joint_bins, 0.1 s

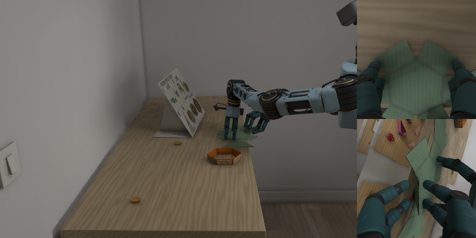R joints 27 36 -37 110 56 -56 -13, 529 -54 22, 46 64 -61, 36 50 79, 20, tips 19 -18 131, 19 18 131, -19 18 131, -19 -18 131. L joints 75 -1 -68 48 55 -92 158, 604 21 17, 14 6 -99, 41 -91 0, 112, tips 19 66 131, 19 -66 131, -19 -66 131, -19 66 131. Torso joints 616. Base. Camera -112 1655 633, 50 -82 -29, -86 -50 -6

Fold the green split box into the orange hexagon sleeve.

130 127 127 127 127 125 129 24 128 130 128 128 126 128 128 126 128 128 130 128 129 128 128 128 128 128 128 233 128 123 128 128 133 128 128 132 128 128 124 128 128 128 128 128
